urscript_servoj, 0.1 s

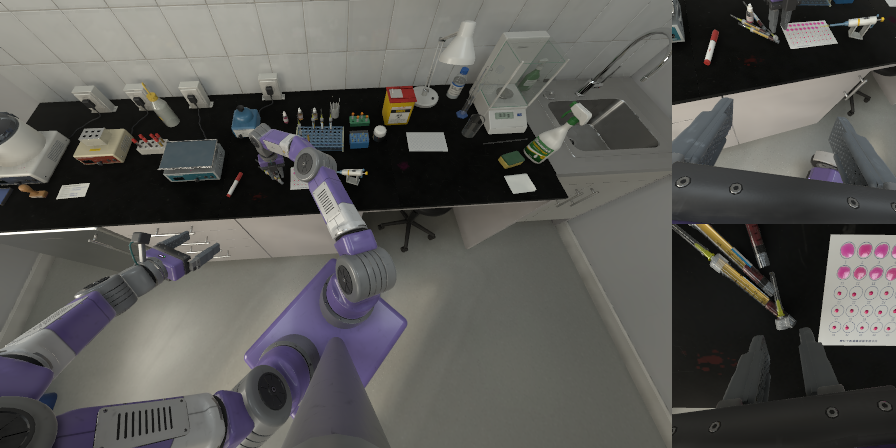R joints 27 73 31 42 127 -70 36, 609 -330 72, 0 0 -100, -56 -83 0, 31. L joints -7 20 -11 122 60 40 56, 440 52 295, 26 -75 -61, -94 -34 2, 94. Torso joints 334. Camera 9 -45 900, 27 -31 -91, -75 -66 0
servoj([0.4647, 1.2766, 0.5372, 0.7406, 2.2199, -1.2145, 0.6345]) # right
rq_move(170) # right
servoj([-0.1142, 0.3437, -0.1926, 2.1337, 1.0511, 0.7015, 0.9777]) # left
rq_move(0) # left
set_torso([0.334])

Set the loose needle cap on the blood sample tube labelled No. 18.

servoj([0.4643, 1.2888, 0.5371, 0.7251, 2.2185, -1.2138, 0.6276]) # right
rq_move(178) # right
